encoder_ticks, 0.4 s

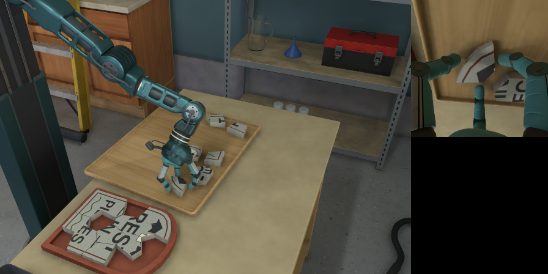R joints -6 46 24 -34 -93 -54, 555 -11 33, 0 0 -100, 42 91 0, 67, tips 0 -42 153, 36 21 153, -36 21 153. Torso joints 778. Base. Camera 1062 -829 899, -36 72 -59, 90 44 -2
1981,2577,2324,1666,987,1428,67,0,-42,153,36,21,153,-36,21,153,778,0,0,2048

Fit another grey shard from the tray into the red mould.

1980,2577,2323,1666,988,1429,58,0,-37,153,31,18,153,-32,18,153,778,0,0,2048
